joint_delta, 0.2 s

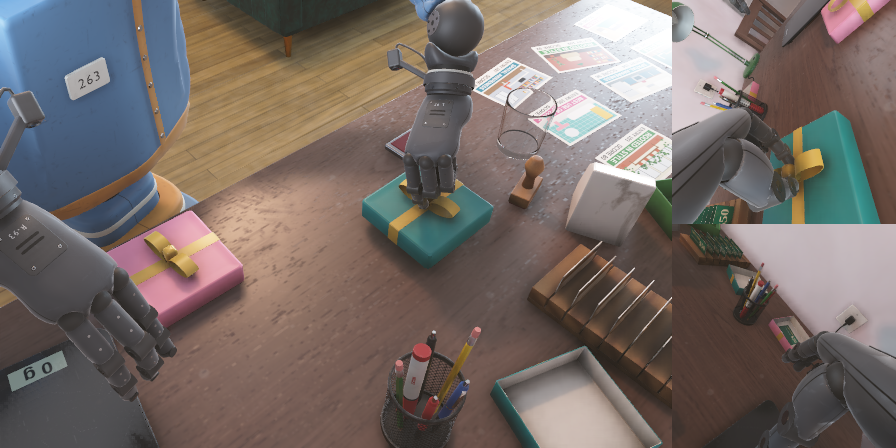R joints 51 68 -16 132 -116 95 -135, 484 -340 178, 0 0 -100, 100 0 0, 96, tips 17 -13 122, 29 106 124, 6 107 125, -18 107 121. L joints 95 33 -89 83 101 -47 -47, 641 80 68, 26 -3 -96, -8 100 -5, 3, tips 16 -32 123, 25 -59 125, 6 -44 68, -13 -41 61. Torso joints 225. Camera 789 -488 617, -31 60 -73, 87 49 3

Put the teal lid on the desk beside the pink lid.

L503501501504500498505497t502490497i499510496m500500497r500499497
